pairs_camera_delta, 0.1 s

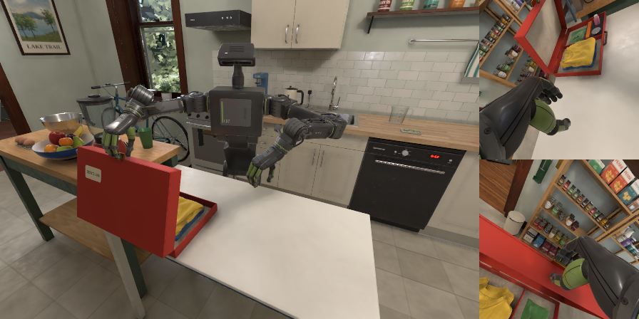R -402 -19 738, -9 96 27, -41 21 -89, 23, tips 15 27 125, 21 66 125, 4 65 125, -12 66 122, -28 68 109. L 80 77 801, -2 89 45, 97 -9 22, 46, tips 15 -16 125, 21 -77 125, 4 -78 125, -12 -78 122, -27 -79 110. Base. Camera 1469, 1 -89 -45

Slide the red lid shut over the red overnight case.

R: position x=+7 y=-3 z=+15 rotation rx=-1.5 ry=-0.4 rz=+0.8 grip=-1 thumb thumb_x=+0 thumb_y=+0 thumb_z=+0 index index_x=+0 index_y=+0 index_z=+0 middle middle_x=+0 middle_y=+0 middle_z=+0 ring ring_x=+0 ring_y=+0 ring_z=+0 little little_x=+0 little_y=+0 little_z=+0 | L: position x=+0 y=+0 z=+0 grip=+1 thumb thumb_x=+0 thumb_y=+0 thumb_z=+0 index index_x=+0 index_y=+0 index_z=+0 middle middle_x=+0 middle_y=-1 middle_z=+0 ring ring_x=+0 ring_y=+0 ring_z=+0 little little_x=+0 little_y=+0 little_z=+0 | base forward=+0 left=+0 turn_left=+0.0
